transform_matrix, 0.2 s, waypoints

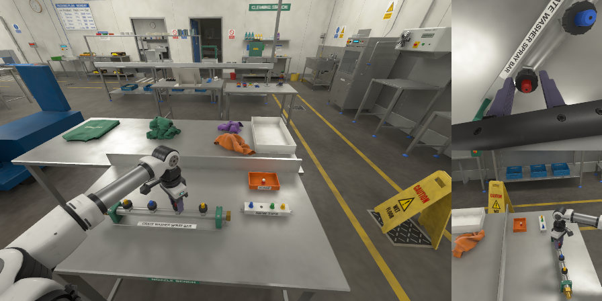R 668 219 101, 0 0 -100, 64 77 0, 39. Base. Camera 259 6 631, 83 5 -55, 6 -100 0
matrix: -0.768 0.641 -0.003 0.668 0.641 0.768 0.003 0.219 0.004 0.001 -1.000 0.101; gripper: 0.039
base: 0.000 0.000 0.000

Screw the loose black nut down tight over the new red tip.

matrix: -0.770 0.638 -0.003 0.668 0.638 0.770 0.001 0.219 0.003 -0.001 -1.000 0.102; gripper: 0.000
